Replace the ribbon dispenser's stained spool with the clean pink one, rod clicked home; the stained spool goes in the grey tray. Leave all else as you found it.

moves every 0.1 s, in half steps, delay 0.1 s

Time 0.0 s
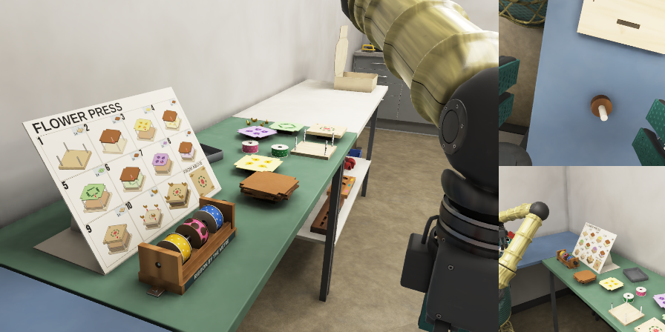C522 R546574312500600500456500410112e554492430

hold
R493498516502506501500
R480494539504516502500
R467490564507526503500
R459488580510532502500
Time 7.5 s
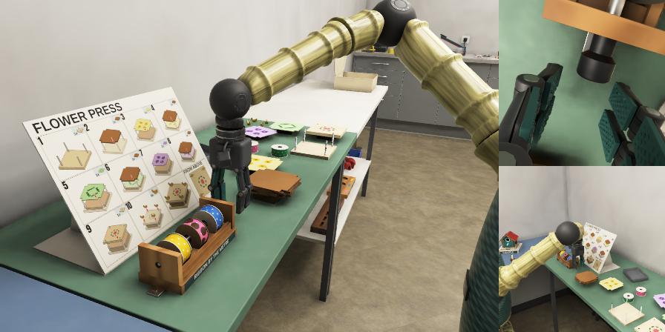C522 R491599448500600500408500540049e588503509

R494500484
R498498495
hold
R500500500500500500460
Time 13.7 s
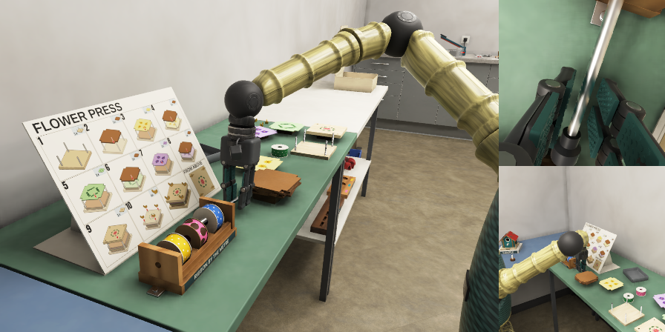C522 R495602459494599488408500540025e599511522

R500452500509500495500
R495428487514500493500
R485420465519500493500
R474440440516500494540
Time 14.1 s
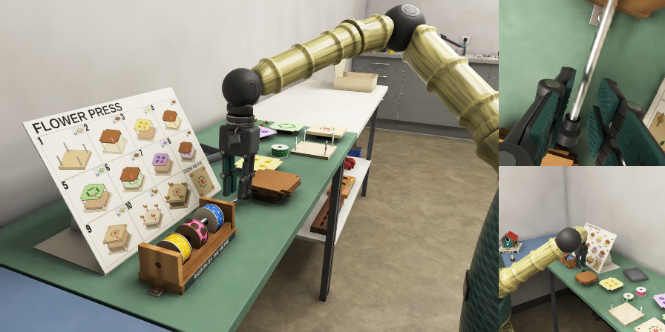C522 R495591457498600495408500540025e597502514

R464470420506500496540e444466431
R459492407501500498540
R458498404500500500526
R458500402
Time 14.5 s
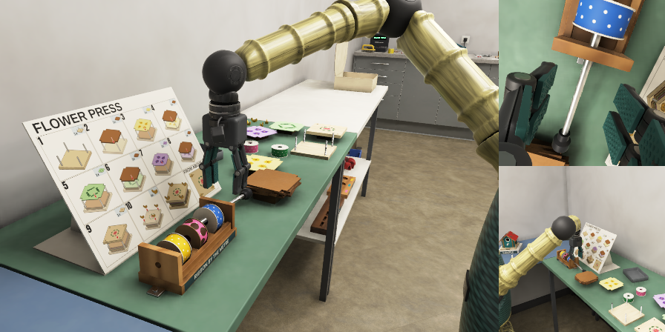C522 R487585439500600500408500540070e584497499

R458502402
R460506408
R464516418
R474534440
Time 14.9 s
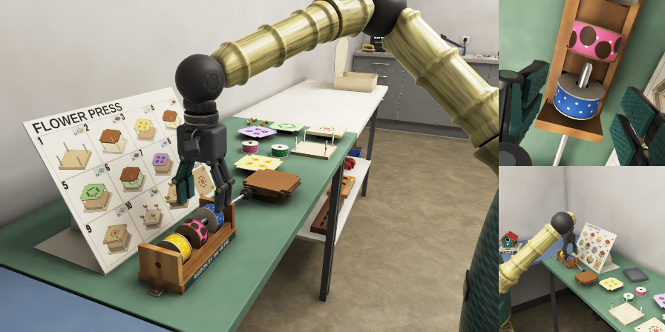C522 R478585419501600500408500540071e571498486

R486554467e469514477
R496556489
R501544498
R500526500
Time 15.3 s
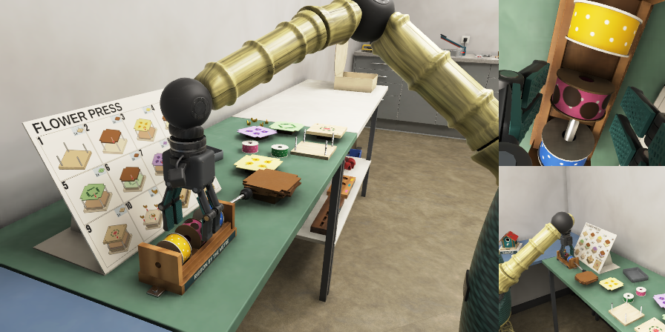C522 R475596412500600500408500540071e565501483

R500510500
hold
hold
hold
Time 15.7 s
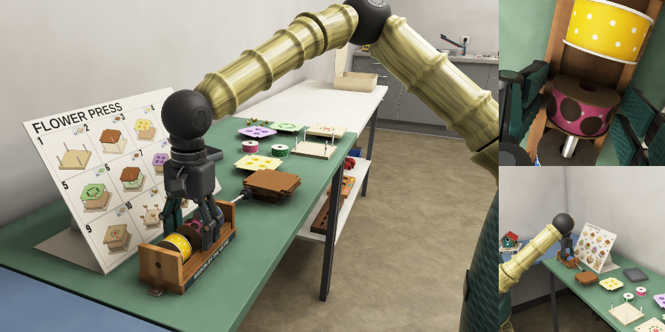C522 R475598412500600500408500540071e565502483

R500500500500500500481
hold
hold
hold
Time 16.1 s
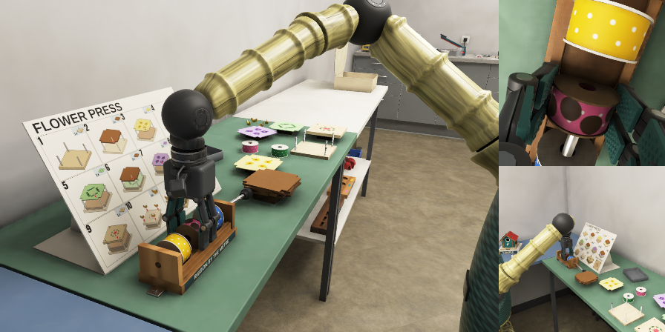C522 R475598412500600500408500540056e565502483

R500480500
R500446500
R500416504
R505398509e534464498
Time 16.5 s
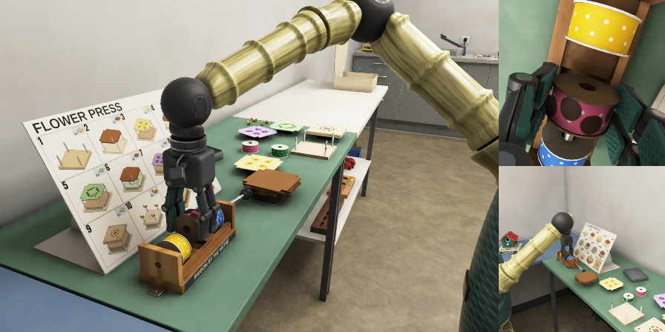C522 R475588413500600500408500540057e568498483

R512410532
R522432563
R531464591500500500506
R536486604
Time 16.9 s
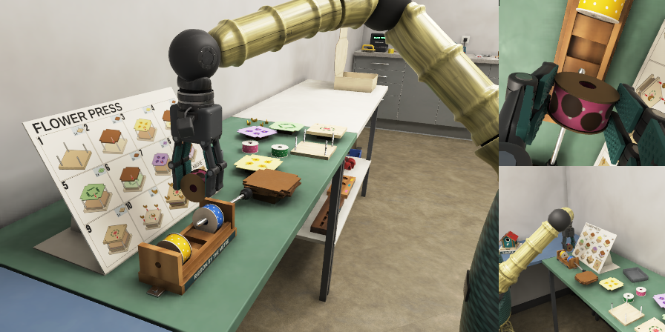C522 R480573425499600500408500540056e579494491

R538496605
R538500605
R538500605e561510558
R536500604e561510554
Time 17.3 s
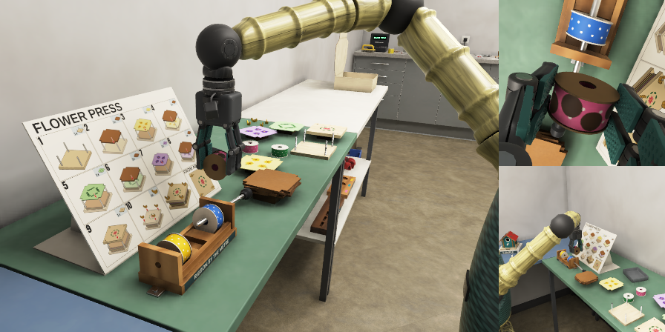C522 R488573449499600499408500540056e593496506

R536500604e561514554
R536500606
R530500608
R526498608
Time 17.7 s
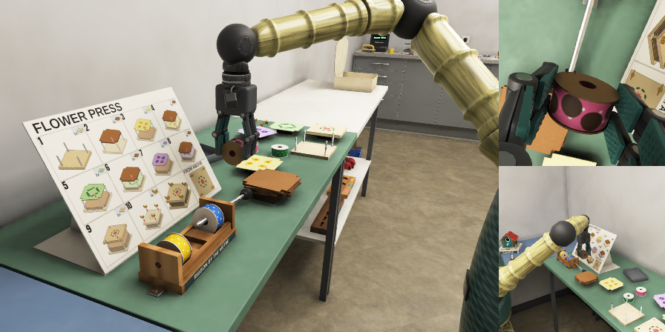C522 R496573472500600499408500540056e606501518

R515498608
R505500610
R495500609
R482500608
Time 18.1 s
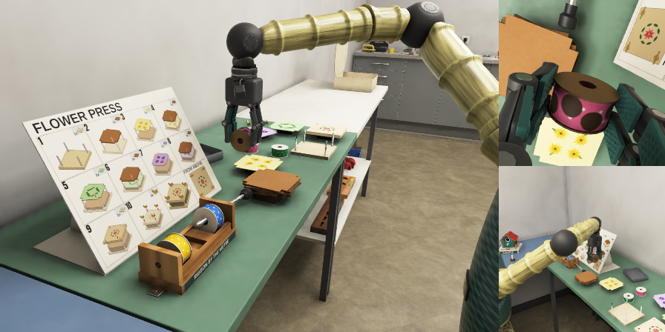C522 R497573496500600499408500540056e614507526

R468500604
R453500599
R438500593
R426500585
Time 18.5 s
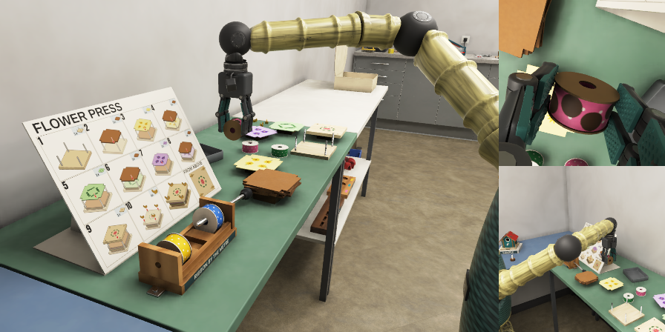C522 R489573518500600499408501540056e608512527

R421502578
R419508578
R422522577
R425538574504498502500
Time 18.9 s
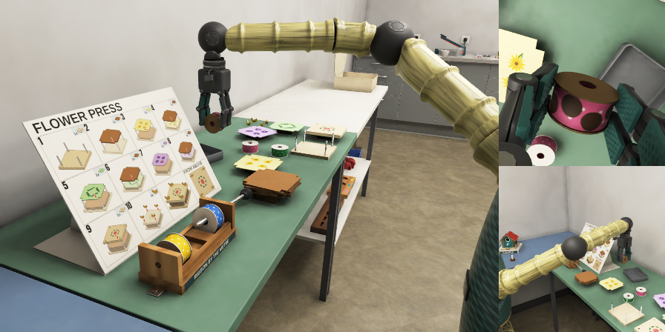C522 R472575536501600499408501540056e592519523

R434552564
R445562550
R460556535
R473542521
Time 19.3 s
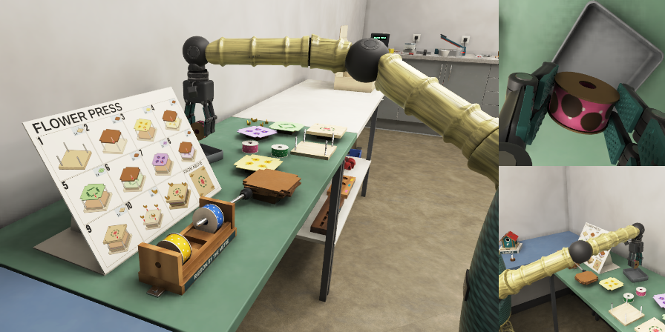C522 R461587548501600500408501539056e578530520

R485524509
hold
hold
hold
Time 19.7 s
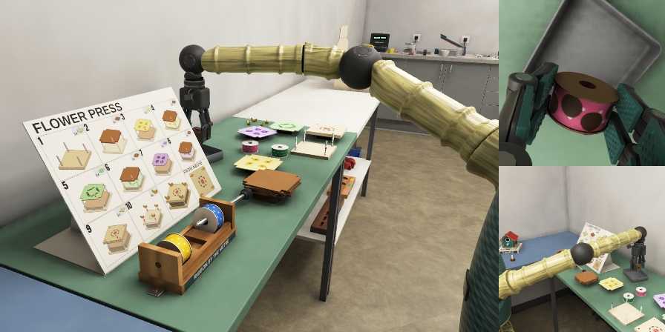C522 R459590549500600500408500539056e576533519

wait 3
R499498497
hold
R499498497
hold
hold
R502512496500510500500
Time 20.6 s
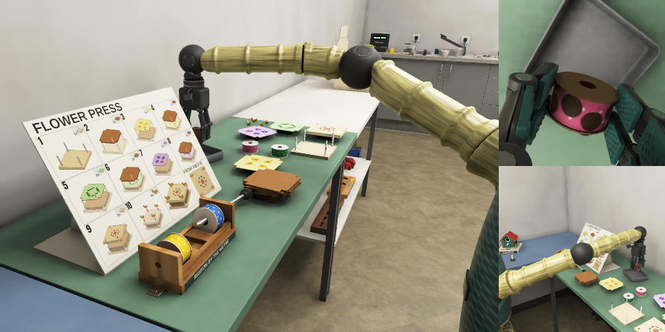C522 R459590549500600500408500539056e576533519

R503526493500518500500
R501534492500522500500
R501532494500522500500e502502501
R502528495500516500500e502500501
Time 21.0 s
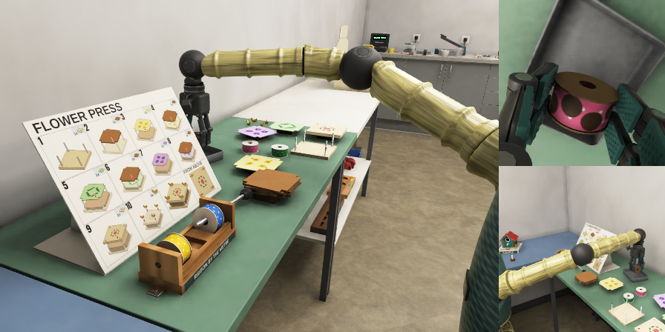C522 R459596548500600500414500551056e576533520

R502522496500510500500
R501520498
R501520498
hold
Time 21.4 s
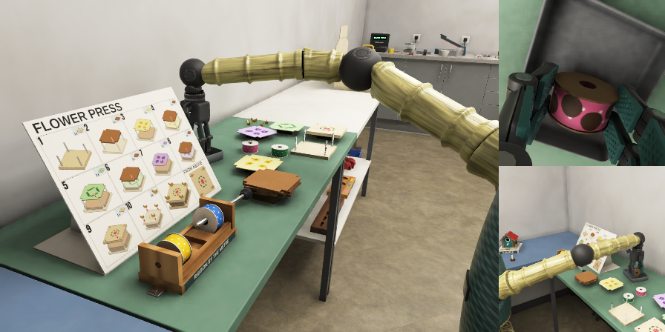C522 R459601548500600500417500556056e576534521

R501504498500500500511
hold
hold
hold
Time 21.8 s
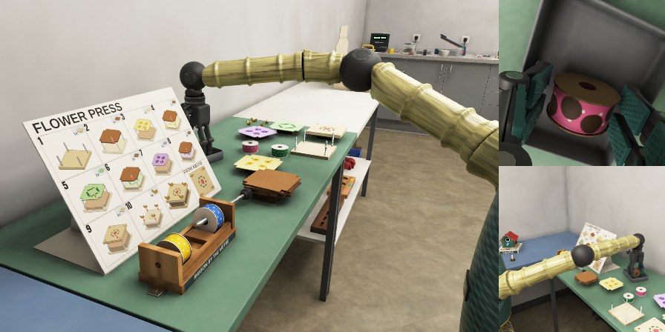C522 R459602547500600500417500556068e577535521

hold
hold
hold
R500468500
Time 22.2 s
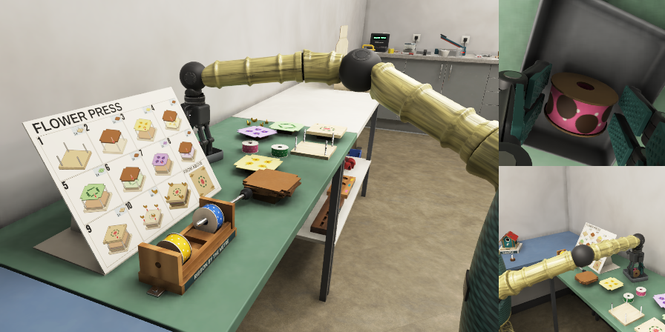C522 R460602547500600500417500556068e576535521

R502440501
R514430504506500496500
R528446511513500491506
R542470519522500486500
